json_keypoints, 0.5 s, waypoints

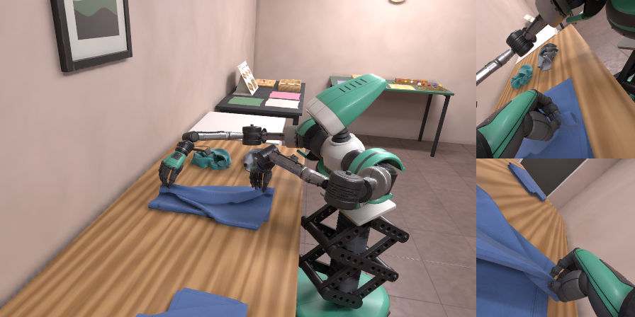R 750 -231 867, 33 5 -94, 57 78 25, 0, tips 16 38 124, 22 53 126, 2 49 126, -12 47 122, -28 49 109. L 401 -55 881, 0 1 -100, 24 97 1, 0, tips 15 -47 121, 21 -62 124, 5 -59 125, -12 -58 122, -28 -59 109. Base. Camera 940 1084 1540, -32 -86 -39, -94 33 3
{"right": {"points": [709.7, -237.7, 980.3, 743.8, -239.0, 864.8, 755.3, -223.3, 869.7], "thumb": [16.1, 37.8, 124.0], "index": [21.9, 53.5, 125.6], "middle": [1.7, 48.9, 126.2], "ring": [-12.4, 47.4, 122.0], "little": [-27.8, 49.0, 109.3]}, "left": {"points": [400.9, -55.7, 1001.3, 403.8, -45.3, 881.4, 399.0, -64.7, 881.2], "thumb": [14.8, -46.7, 121.3], "index": [20.9, -61.5, 124.0], "middle": [4.5, -59.2, 124.9], "ring": [-12.4, -57.5, 121.9], "little": [-27.7, -59.4, 109.3]}, "base": [0.0, 0.0, 0.000]}

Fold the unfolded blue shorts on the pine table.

{"right": {"points": [698.2, -258.8, 962.2, 742.1, -248.2, 850.6, 753.2, -233.3, 858.1], "thumb": [20.3, 73.7, 104.4], "index": [19.0, 32.4, 115.2], "middle": [5.7, 36.2, 118.9], "ring": [-12.4, 47.8, 122.0], "little": [-27.7, 49.3, 109.3]}, "left": {"points": [400.0, -55.6, 976.2, 403.0, -45.3, 856.3, 398.2, -64.7, 856.2], "thumb": [19.8, -72.9, 105.3], "index": [20.0, -47.4, 118.2], "middle": [4.3, -49.5, 120.3], "ring": [-12.4, -57.4, 121.8], "little": [-27.8, -59.3, 109.3]}, "base": [0.1, 0.2, 0.000]}
